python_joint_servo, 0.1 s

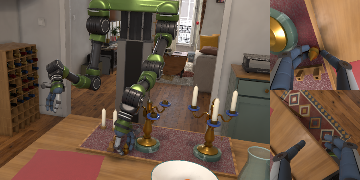R joints 21 4 117 40 -86 114, 540 -319 84, 34 -7 -94, -64 -75 -17, 51, tips 0 -35 145, 12 33 146, -12 33 146. L joints -7 53 35 12 -60 156, 758 128 33, -14 8 -99, 88 -46 -16, 28, tips 0 23 146, 12 -23 146, -12 -21 147. Torso joints 508. Base. Camera 1792 324 632, -94 -15 -30, -18 98 6
right.servo_j([0.369, 0.070, 2.050, 0.696, -1.499, 1.998])
right.gripper.move(0.051)
right.move_thumb(0.000, -0.035, 0.145)
right.move_index(0.012, 0.033, 0.146)
right.move_middle(-0.012, 0.033, 0.146)
left.servo_j([-0.118, 0.929, 0.602, 0.208, -1.043, 2.719])
left.gripper.move(0.028)
left.move_thumb(0.000, 0.023, 0.146)
left.move_index(0.012, -0.023, 0.146)
left.move_middle(-0.012, -0.021, 0.147)
torso.move(0.508)
base.move(0.000, 0.000, 0.000)

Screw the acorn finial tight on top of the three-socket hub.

right.servo_j([0.368, 0.070, 2.049, 0.695, -1.498, 1.998])
left.servo_j([-0.117, 0.929, 0.592, 0.208, -1.037, 2.717])
left.gripper.move(0.009)
left.move_thumb(0.000, 0.019, 0.146)
left.move_index(0.012, -0.018, 0.146)
left.move_middle(-0.012, -0.015, 0.147)
